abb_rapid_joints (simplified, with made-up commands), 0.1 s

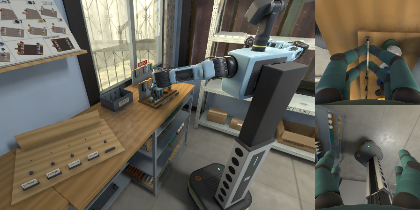R joints 122 84 -110 132 -80 96 1, 347 -300 271, 0 0 -100, -68 -73 0, 112, tips 19 -66 131, 19 66 131, -19 66 131, -19 -66 131. L joints 62 63 -75 85 -102 79 52, 494 384 82, 0 0 -100, 86 50 0, 0, tips 19 8 130, 19 -6 131, -19 -7 131, -19 7 131. Torso joints 824. Base. Camera -505 809 676, 79 -34 -52, -39 -92 0
T_ROB_R: MoveAbsJ [121.6,84.2,-110.0,132.0,-79.9,96.3,1.1], v10, fine, tool0;
T_ROB_R: g_MoveTo 111.7;
T_ROB_R: Set_thumb [18.6,-65.9,131.1];
T_ROB_R: Set_index [18.6,65.8,131.2];
T_ROB_R: Set_middle [-18.6,65.7,131.2];
T_ROB_R: Set_ring [-18.6,-65.8,131.2];
T_ROB_L: MoveAbsJ [61.8,62.8,-74.9,84.8,-101.6,78.5,51.7], v10, fine, tool0;
T_ROB_L: g_MoveTo 0.0;
T_ROB_L: Set_thumb [19.0,8.0,130.3];
T_ROB_L: Set_index [18.6,-6.3,130.6];
T_ROB_L: Set_middle [-18.6,-6.9,130.6];
T_ROB_L: Set_ring [-18.6,7.3,130.7];
Set_torso [824.4];
Set_base [0.0,0.0,0.0];

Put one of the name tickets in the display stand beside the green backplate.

T_ROB_R: Set_index [18.6,65.7,131.2];
T_ROB_R: Set_ring [-18.6,-65.7,131.2];
T_ROB_L: MoveAbsJ [61.4,62.9,-75.0,85.0,-101.8,78.0,52.0], v40, fine, tool0;
T_ROB_L: g_MoveTo 0.3;
T_ROB_L: Set_thumb [19.1,0.9,127.2];
T_ROB_L: Set_index [18.6,4.8,125.6];
T_ROB_L: Set_middle [-18.6,5.0,125.3];
T_ROB_L: Set_ring [-18.6,-4.8,125.3];
Set_base [0.0,0.1,0.0];
